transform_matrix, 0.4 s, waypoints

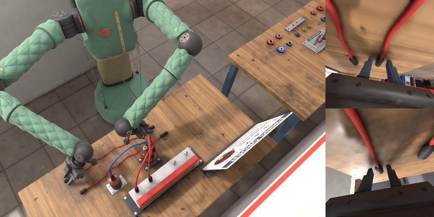R 858 -473 18, 14 -62 -77, 98 22 0, 35. L 753 -6 18, -14 63 -77, -98 -22 0, 35. Base. Camera 1352 -178 1242, -48 20 -85, 39 92 0
right matrix: -0.169 0.976 0.138 0.858 0.752 0.218 -0.622 -0.473 -0.637 -0.001 -0.771 0.018; gripper: 0.035
left matrix: 0.169 -0.976 -0.139 0.753 -0.748 -0.219 0.627 -0.006 -0.642 -0.003 -0.767 0.018; gripper: 0.035
base: 0.000 0.000 0.000

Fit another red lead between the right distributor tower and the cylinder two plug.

right matrix: -0.163 0.978 0.132 0.858 0.754 0.210 -0.622 -0.473 -0.636 -0.001 -0.771 0.017; gripper: 0.000
left matrix: 0.169 -0.976 -0.138 0.754 -0.748 -0.219 0.627 -0.006 -0.642 -0.003 -0.767 0.018; gripper: 0.000
